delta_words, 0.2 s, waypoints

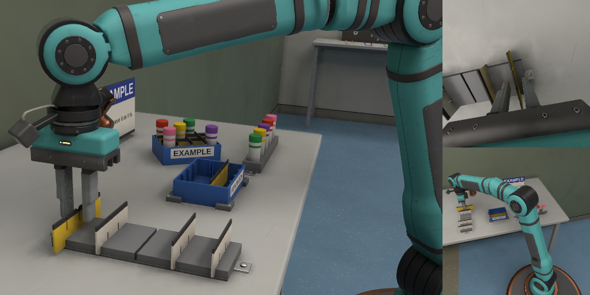R -188 300 632, 0 100 0, -96 0 26, 24. Camera 342, 2 29 96, 100 -6 0

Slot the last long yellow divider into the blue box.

R right 0 tipaway 0 close 24
